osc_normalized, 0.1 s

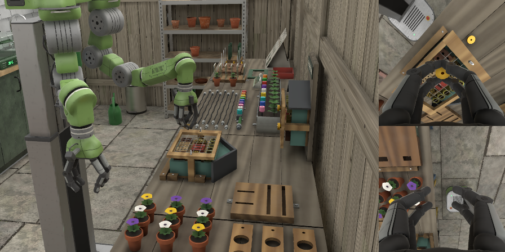R 295 -569 209, 0 0 -100, -100 -1 0, 42, tips 18 -29 146, 18 29 146, -18 29 146, -18 -29 147. L 443 61 159, 0 1 -100, 70 71 1, 0, tips 20 2 146, 18 -5 146, -18 -5 146, -18 8 146. Base. Camera 788 -1544 771, -19 92 -35, 98 19 -3

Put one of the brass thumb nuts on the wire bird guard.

[-0.002, 0.000, 0.000, 0.000, 0.000, 0.000, 0.34, 0.000, 0.000, 0.000, 0.000, 0.000, 0.000, 0.000, 0.000, 0.000, 0.000, 0.000, 0.000, 0.046, -0.144, 0.001, 0.000, 0.000, 0.000, 1.00, 0.000, 0.000, 0.000, 0.000, 0.000, 0.000, 0.000, 0.000, 0.000, 0.000, 0.000, 0.000, 0.000, 0.000, 0.000]
